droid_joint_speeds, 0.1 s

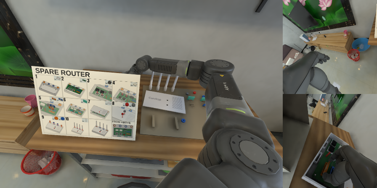R joints 89 64 -94 89 97 -43 -5, 556 -317 50, -5 11 -99, 89 46 1, 22, tips 16 21 124, 15 72 126, 6 45 65, -10 42 57, -22 42 52. L joints 85 103 -32 127 99 -95 37, 297 418 327, 0 0 -100, -98 -17 0, 96, tips 15 12 123, 21 -106 124, 4 -106 125, -13 -107 122, -28 -104 102. Torso joints 221. Base. Head -39 40. Camera 112 -54 530, 52 -48 -71, -63 -77 7

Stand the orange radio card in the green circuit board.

[-0.03, -0.02, 0.00, -0.03, 0.00, 0.03, -0.02, 0.93, 0.000, 0.000, 0.000, 0.000, 0.000, 0.000, 0.000, 0.000, 0.000, 0.000, 0.000, 0.000, 0.000, 0.000, 0.000, 0.00, 0.00, 0.00, 0.00, 0.00, 0.00, 0.00, 0.00, 0.000, 0.000, 0.000, 0.000, 0.000, 0.000, 0.000, 0.000, 0.000, 0.000, 0.000, 0.000, 0.000, 0.000, 0.000, 0.000, 0.000, 0.000, 0.00, 0.00, 0.00]
